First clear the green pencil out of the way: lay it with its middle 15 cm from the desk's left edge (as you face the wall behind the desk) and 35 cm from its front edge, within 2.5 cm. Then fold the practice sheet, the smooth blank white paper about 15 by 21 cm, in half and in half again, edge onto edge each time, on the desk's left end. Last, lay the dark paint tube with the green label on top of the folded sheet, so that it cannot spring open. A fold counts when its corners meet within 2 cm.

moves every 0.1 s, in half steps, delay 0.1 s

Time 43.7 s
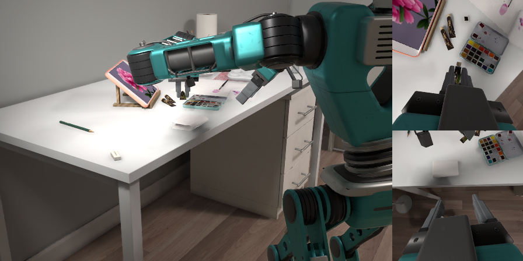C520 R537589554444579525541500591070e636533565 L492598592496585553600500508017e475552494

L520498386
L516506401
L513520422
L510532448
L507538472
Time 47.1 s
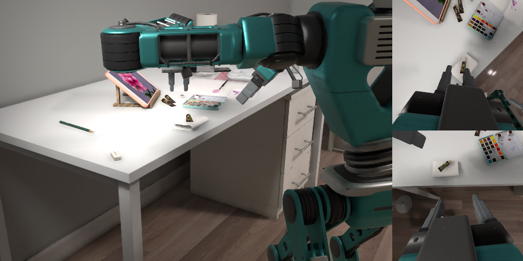C520 R537589554444579525541500591070e636533565 L488580555496585553600500507029e468537457

L481466485
L490484494
hold
hold
hold
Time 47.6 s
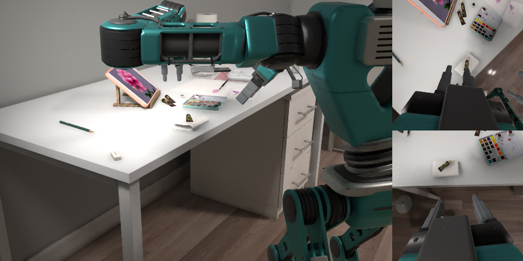C520 R537589554444579525541500591070e636533565 L485574552496585553600500507029e468534452

hold
hold
hold
hold
hold
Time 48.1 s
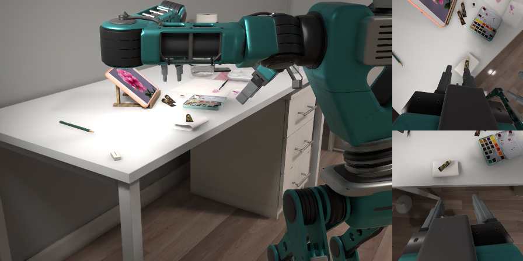C520 R537589554444579525541500591070e636533565 L485574552496585553600500507029e468534452

hold
hold
hold
hold
hold
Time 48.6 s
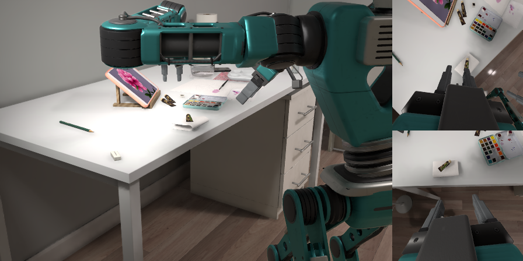C520 R537589554444579525541500591070e636533565 L485574552496585553600500507029e468534452

done
